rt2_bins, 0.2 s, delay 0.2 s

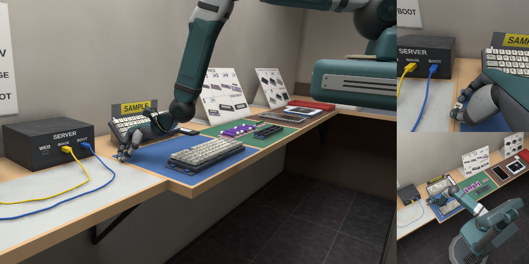R 643 234 835, 21 56 -80, 94 -33 1, 8, tips 16 29 125, 16 62 126, 7 43 72. Camera -23 775 1138, 56 -79 -25, -80 -59 6

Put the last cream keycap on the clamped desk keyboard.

0 128 128 129 81 132 182 213 128 129 128 128 128 128 128 128 129
